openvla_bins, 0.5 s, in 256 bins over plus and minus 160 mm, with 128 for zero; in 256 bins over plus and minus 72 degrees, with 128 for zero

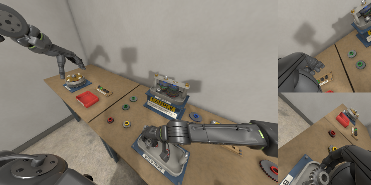R 48 246 459, 0 79 61, -80 -37 48, 33, tips 13 15 104, 20 60 105, 6 61 105, -8 35 47, -18 35 43. L -281 -89 400, 0 79 61, -39 57 -73, 81, tips 13 10 103, 18 -89 104, 3 -90 105, -11 -90 102, -24 -88 86. Base. Camera 571, 0 -79 -62

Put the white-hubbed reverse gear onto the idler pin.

128 134 133 128 128 128 56 128 128 128 128 128 128 128 128 128 128 128 128 128 128 128 128 128 128 128 128 128 255 128 128 128 128 128 128 128 128 128 128 128 128 128 128 128 128 128 128
